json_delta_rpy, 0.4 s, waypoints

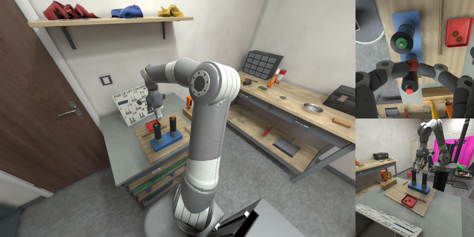R 563 -136 1137, 1 -1 -100, 98 -21 1, 11, tips 0 -21 158, 30 101 173, 0 14 160, -30 101 173. Camera 7 107 1657, 59 -44 -68, -60 -80 0

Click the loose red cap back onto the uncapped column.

{"arm": {"position": {"x": -21.5, "y": 27.0, "z": -4.0}, "rotation": {"roll": 0.4, "pitch": 0.2, "yaw": 0.0}, "grip": 0.00, "thumb": {"thumb_x": 0.0, "thumb_y": 4.1, "thumb_z": -1.9}, "index": {"index_x": 0.0, "index_y": -0.4, "index_z": 0.2}, "middle": {"middle_x": 0.0, "middle_y": -5.9, "middle_z": -2.8}, "ring": {"ring_x": 0.0, "ring_y": 0.5, "ring_z": 0.0}}}
